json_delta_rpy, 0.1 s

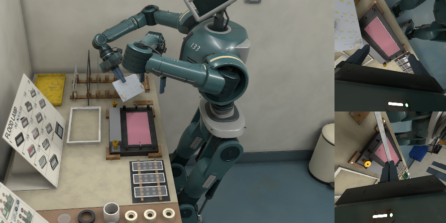R 380 -223 179, -49 53 -69, -72 21 66, 1. L 262 -57 259, 0 1 -100, -65 76 0, 108. Base. Camera 428 1299 1124, -14 -79 -59, -99 13 7

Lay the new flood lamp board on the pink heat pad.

{"right": {"position": {"x": -8.5, "y": 21.5, "z": -3.1}, "rotation": {"roll": 2.4, "pitch": 6.1, "yaw": -1.6}, "grip": 0.00}}
